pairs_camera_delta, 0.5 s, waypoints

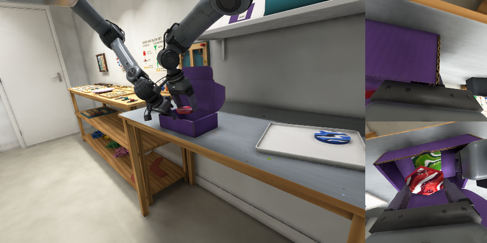R 19 -62 786, 34 79 50, -67 -17 72, 82. L -43 -15 901, 53 55 64, -68 -17 71, 14. Base. Camera 1083, -9 -95 -31

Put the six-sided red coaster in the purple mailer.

R: position x=-6 y=+1 z=+10 grip=-10 | L: position x=+1 y=+5 z=+3 rotation rx=+0.9 ry=+0.0 rz=-0.8 grip=-3 | base forward=+0 left=+0 turn_left=+0.0
